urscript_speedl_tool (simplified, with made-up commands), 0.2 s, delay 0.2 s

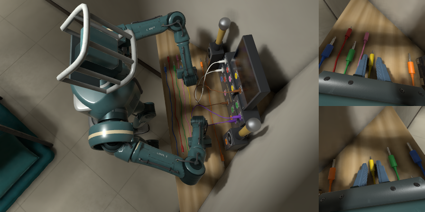R 149 1161 138, 8 64 -77, -99 -2 -11, 23. L 85 1161 683, -10 64 76, 99 1 12, 24. Base. Camera 1981, -5 94 35, 100 5 0

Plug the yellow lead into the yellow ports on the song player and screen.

right: speedl(in_tool([0.000, 0.002, 0.004, 0.00, 0.00, 0.00]), a=5)
right: rq_move(201)
left: speedl(in_tool([-0.002, -0.001, 0.002, 0.00, 0.00, 0.00]), a=5)
left: rq_move(200)
set_base([0.000, 0.000, 0.00])
